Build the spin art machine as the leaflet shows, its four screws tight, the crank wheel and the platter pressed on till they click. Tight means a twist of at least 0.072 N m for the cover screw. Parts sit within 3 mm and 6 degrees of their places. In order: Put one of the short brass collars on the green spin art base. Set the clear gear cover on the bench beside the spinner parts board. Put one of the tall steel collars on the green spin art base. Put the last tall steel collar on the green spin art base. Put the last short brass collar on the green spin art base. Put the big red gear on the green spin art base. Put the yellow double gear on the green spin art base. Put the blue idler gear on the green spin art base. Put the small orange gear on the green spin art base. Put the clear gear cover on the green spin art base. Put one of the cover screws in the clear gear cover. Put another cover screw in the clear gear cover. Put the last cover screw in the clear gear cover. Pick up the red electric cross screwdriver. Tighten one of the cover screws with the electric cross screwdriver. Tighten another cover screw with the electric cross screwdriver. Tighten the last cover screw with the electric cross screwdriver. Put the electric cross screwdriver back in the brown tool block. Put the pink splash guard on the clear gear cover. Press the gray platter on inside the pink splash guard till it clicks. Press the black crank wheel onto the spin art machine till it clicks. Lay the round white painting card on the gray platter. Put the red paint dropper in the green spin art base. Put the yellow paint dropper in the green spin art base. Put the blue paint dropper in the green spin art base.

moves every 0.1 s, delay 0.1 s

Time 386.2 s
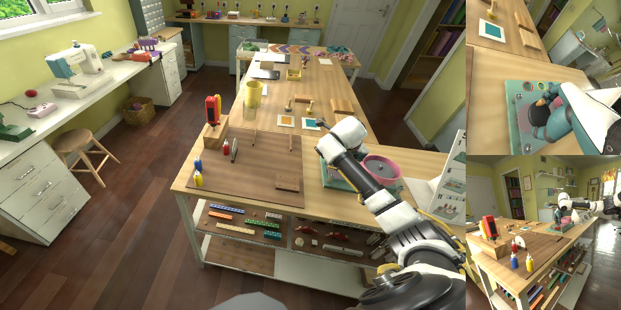C543 R604634380503600499582498557050t515512625i523577625m507577625r490543556l478542551e596602287 E477542

hold
R500502499
R499500499
R499499499
hold
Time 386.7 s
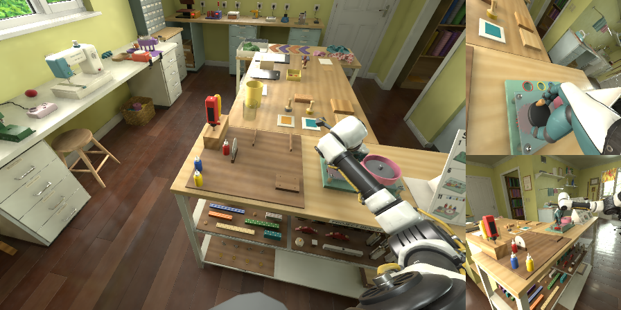C543 R604634380503600499582498557050t515512625i523577626m507577625r490543556l478542551e596602287 E477542

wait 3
R499500499t500517498i499492499m500491498
Rt500499500i500499500m500499500
Rt500498500i500502500m500502500
Rt500497500i500504500m500504500
Rt500492500i500510500m500511500r500499502l500499501
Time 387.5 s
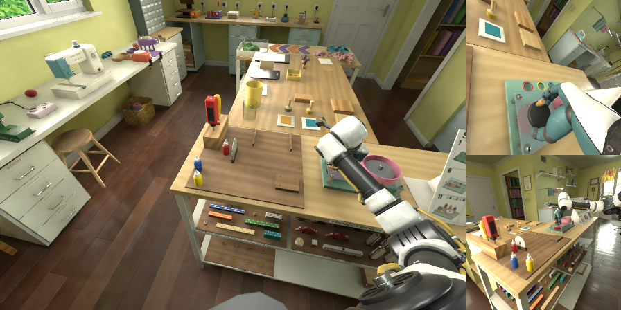C543 R604634380503600499582498557054t515509625i524578626m507578625r490543556l478542551e596602287 E477542

Rt500491500i500512500m500513500r500496503l501498505
Rt500495500i500508500m499508500r500499505l500499504
Rt500500499r500499503l501498504
Rt500502500r500501505l500499504
